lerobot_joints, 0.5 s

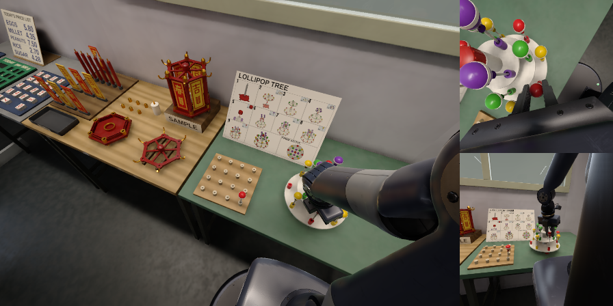R joints -23 18 126 -35 34 98, 349 44 151, 24 -25 -94, -71 -70 1, 25. Torso joints 539. Base. Camera 8 185 757, 55 26 -80, 42 -91 0
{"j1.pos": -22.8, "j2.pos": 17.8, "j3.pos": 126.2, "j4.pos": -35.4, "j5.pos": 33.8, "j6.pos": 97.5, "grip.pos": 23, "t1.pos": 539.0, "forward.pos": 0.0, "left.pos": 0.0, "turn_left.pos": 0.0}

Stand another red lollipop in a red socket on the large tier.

{"j1.pos": -22.8, "j2.pos": 22.1, "j3.pos": 126.8, "j4.pos": -40.3, "j5.pos": 29.9, "j6.pos": 103.2, "grip.pos": 18, "t1.pos": 539.0, "forward.pos": 0.1, "left.pos": 0.1, "turn_left.pos": 0.0}
